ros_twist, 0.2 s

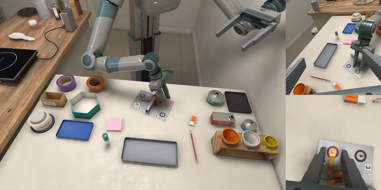R 513 -190 47, 34 25 -91, 60 -80 0, 35. L 603 12 421, 1 -88 -48, -99 5 -13, 128. Camera 985 -588 813, -57 30 -77, 46 89 0

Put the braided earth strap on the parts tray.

right_twist: {linear: {x: -0.001, y: -0.001, z: -0.073}, angular: {x: 0.00, y: 0.00, z: 0.00}}
right_gripper: {position: 0.035}
left_twist: {linear: {x: 0.000, y: 0.000, z: 0.000}, angular: {x: 0.00, y: 0.00, z: 0.00}}
left_gripper: {position: 0.128}
